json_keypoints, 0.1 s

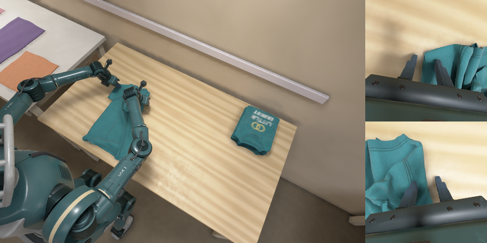R 640 -8 828, 36 5 -93, 27 -96 5, 40. L 666 212 825, 31 -4 -95, 2 -100 5, 40. Base. Camera 170 -491 1844, 42 20 -89, 49 -87 3
{"right": {"points": [596.4, -13.9, 939.4, 632.1, 21.4, 826.3, 648.3, -36.6, 829.4]}, "left": {"points": [628.9, 216.7, 939.1, 666.5, 182.1, 826.4, 665.5, 242.1, 823.7]}, "base": [0.0, 0.0, 0.000]}

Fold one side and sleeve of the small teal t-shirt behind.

{"right": {"points": [596.1, -14.0, 931.5, 632.0, 21.3, 818.4, 648.2, -36.7, 821.6]}, "left": {"points": [629.5, 217.4, 932.5, 666.6, 182.4, 819.8, 665.8, 242.4, 817.0]}, "base": [0.1, 0.1, 0.000]}
